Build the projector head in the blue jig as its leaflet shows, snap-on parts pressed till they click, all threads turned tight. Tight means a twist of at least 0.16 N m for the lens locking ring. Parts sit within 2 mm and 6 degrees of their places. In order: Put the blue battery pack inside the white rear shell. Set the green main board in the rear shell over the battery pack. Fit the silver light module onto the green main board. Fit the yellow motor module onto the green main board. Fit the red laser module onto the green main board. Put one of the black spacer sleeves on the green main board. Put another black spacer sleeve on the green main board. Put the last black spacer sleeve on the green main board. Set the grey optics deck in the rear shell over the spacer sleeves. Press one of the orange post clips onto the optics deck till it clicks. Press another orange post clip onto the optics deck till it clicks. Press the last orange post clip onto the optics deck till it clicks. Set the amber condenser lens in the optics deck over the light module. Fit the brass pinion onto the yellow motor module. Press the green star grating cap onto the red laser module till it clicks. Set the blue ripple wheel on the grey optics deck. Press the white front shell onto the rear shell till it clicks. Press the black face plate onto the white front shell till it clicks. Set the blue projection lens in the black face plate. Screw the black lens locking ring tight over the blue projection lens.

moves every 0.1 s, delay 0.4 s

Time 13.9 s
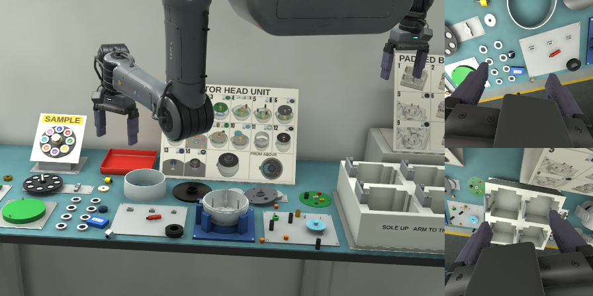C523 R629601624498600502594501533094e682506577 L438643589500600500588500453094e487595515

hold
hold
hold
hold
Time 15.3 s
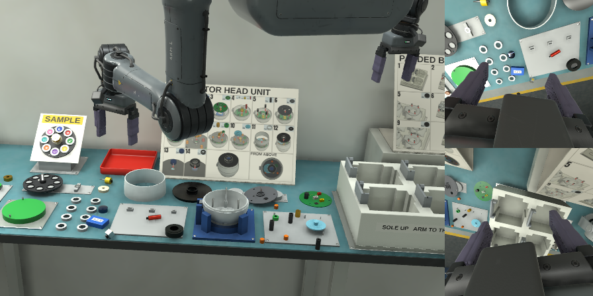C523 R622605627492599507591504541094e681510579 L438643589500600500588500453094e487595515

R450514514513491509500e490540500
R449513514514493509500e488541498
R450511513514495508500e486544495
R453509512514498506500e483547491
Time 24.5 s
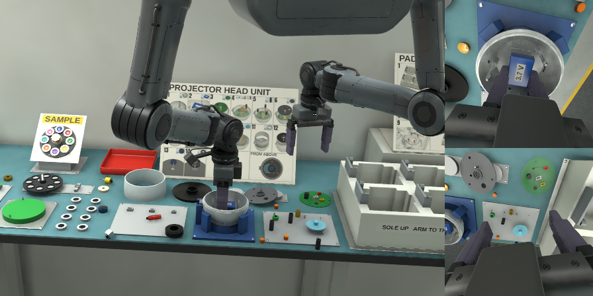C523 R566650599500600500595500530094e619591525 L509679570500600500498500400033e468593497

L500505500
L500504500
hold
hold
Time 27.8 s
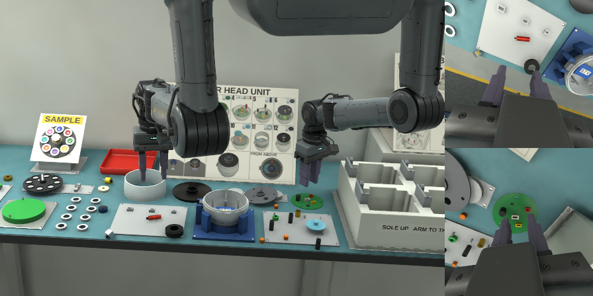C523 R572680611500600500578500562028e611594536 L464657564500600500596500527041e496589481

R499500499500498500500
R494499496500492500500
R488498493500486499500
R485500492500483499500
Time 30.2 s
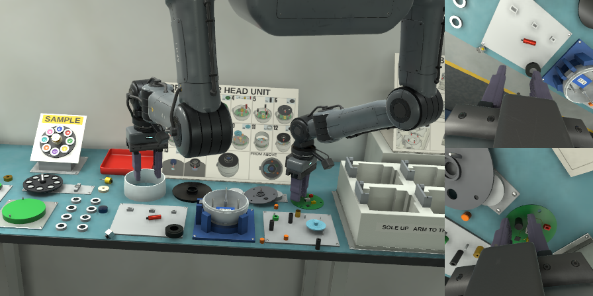C523 R565691608500600500559500581024e612594542 L461657564500600500593500536041e497590482

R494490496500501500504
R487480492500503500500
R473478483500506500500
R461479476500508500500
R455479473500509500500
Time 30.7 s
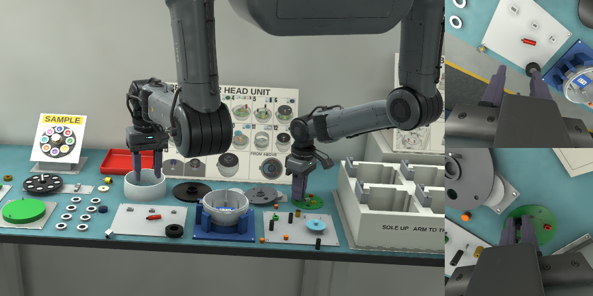C523 R565690608500600500559500581011e612594541 L461657564500600500593500536041e497590482

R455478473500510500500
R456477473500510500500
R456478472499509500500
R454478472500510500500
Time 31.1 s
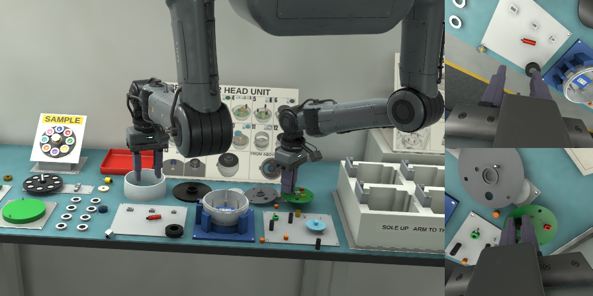C523 R554681601500600500565500576011e611594539 L461657564500600500593500536041e497590482

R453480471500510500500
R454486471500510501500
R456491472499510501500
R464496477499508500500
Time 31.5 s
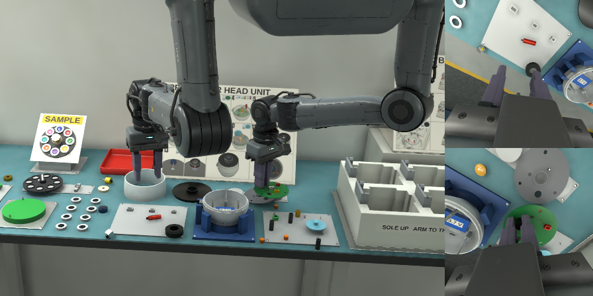C523 R534672589500600500576500565011e607595541 L461657564500600500593500536041e497590482

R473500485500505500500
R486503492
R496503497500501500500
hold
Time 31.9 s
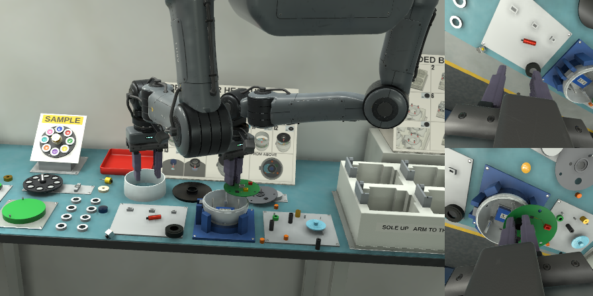C523 R513665577500600500585500552011e596595546 L461657564500600500593500536041e497590482

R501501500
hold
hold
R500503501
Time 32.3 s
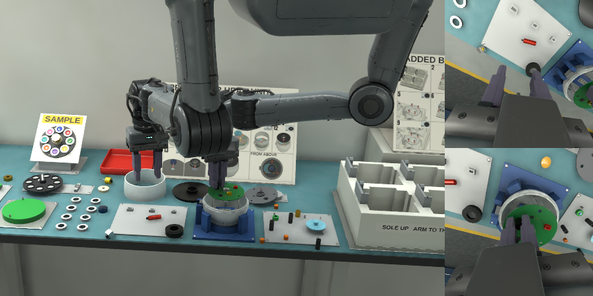C523 R505666573500600500588500548011e589594546 L461657564500600500593500536041e497590482

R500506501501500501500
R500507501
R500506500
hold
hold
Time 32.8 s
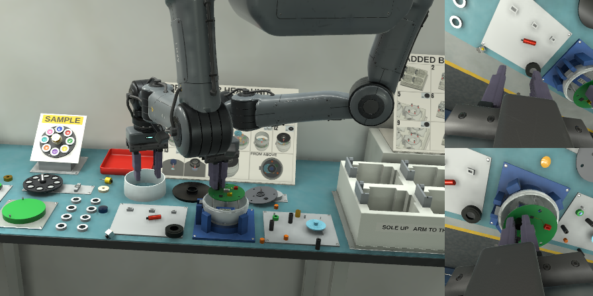C523 R505666573500600500588500548011e589594546 L461657564500600500593500536041e497590482

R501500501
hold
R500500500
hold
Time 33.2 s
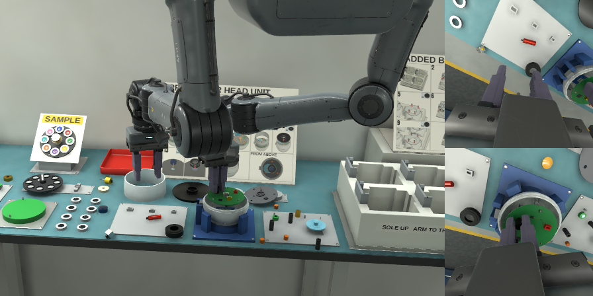C523 R505669573499600501588500548011e589594546 L461657564500600500593500536041e497590482

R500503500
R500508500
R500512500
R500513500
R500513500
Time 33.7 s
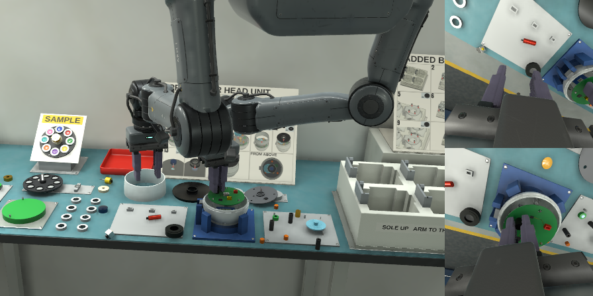C523 R505669573499600501588500548011e589594545 L461657564500600500593500536041e497590482

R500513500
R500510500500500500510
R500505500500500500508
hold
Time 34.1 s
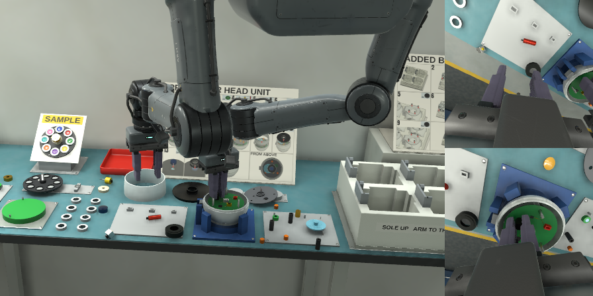C523 R506674573499600501588500548011e587594545 L461657564500600500593500536041e497590482

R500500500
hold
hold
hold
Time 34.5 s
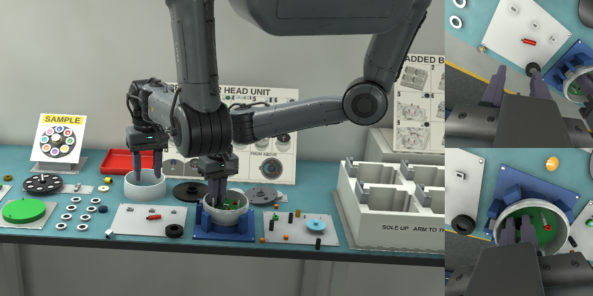C523 R505678573500600501588500548011e585593544 L461657564500600500593500536041e497590482

hold
R500488500 L496504501505497506491
R502475499 L492510502511494514500e474491469
R513471497 L488516500514494520500e454488466
R527471496500499500500 L486520499515496525500e444489477
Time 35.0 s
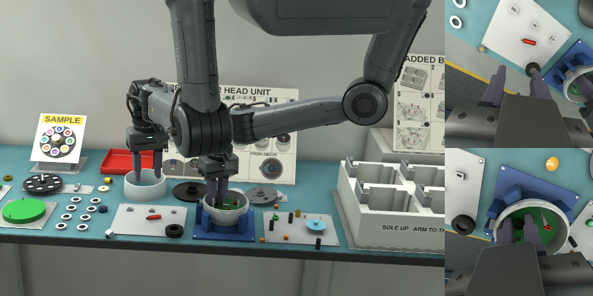C523 R505678573499600501588500548019e585593544 L461657564500600500593500536041e497590482

R539475495500498499500 L484524496506504527500e448498504
R549481493499498499500 L483526492491512527500e462509531
R554485494499498500500 L483522493479516522500
R556485493500497500500 L487518492472517515500
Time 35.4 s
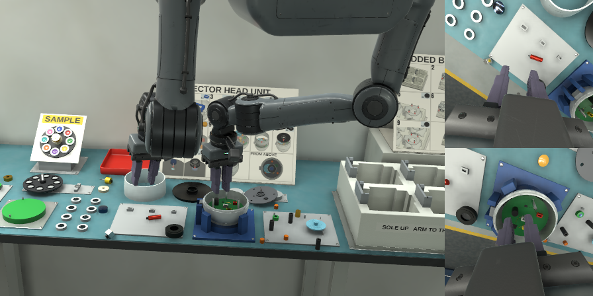C523 R509667573499600501588500548019e591594545 L457662565477596516589514544032e485587472

R556485492500497499500 L491516493468516509500e490512553
R555485492500498499500 L494514493465515504500e492509556
R551486493500498499500 L496511495467514500500e491504554
R546488494500498500500 L498508496470512497500e483498548
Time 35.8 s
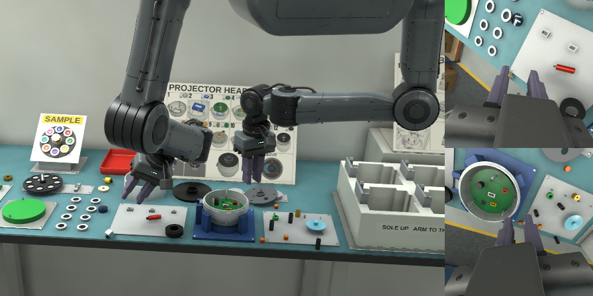C523 R530658569499600500586501551019e613594543 L450672562447584510584551521032e468589482

R543488494500498500500 L496507495471510496500e480495540
R546487493 L495507494469510494500e486495529
R548487493500498499500 L498507493466511492500e499498522
R541489494 L499506493467510490500
